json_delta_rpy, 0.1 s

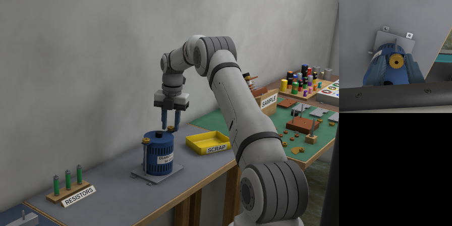R 542 -524 950, 0 0 -100, -99 -16 0, 32. Camera -109 852 1603, 40 -84 -37, -90 -44 4

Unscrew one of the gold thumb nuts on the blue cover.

{"arm": {"position": {"x": -0.4, "y": -0.3, "z": -0.3}, "rotation": {"roll": -0.1, "pitch": 0.2, "yaw": -12.6}}}
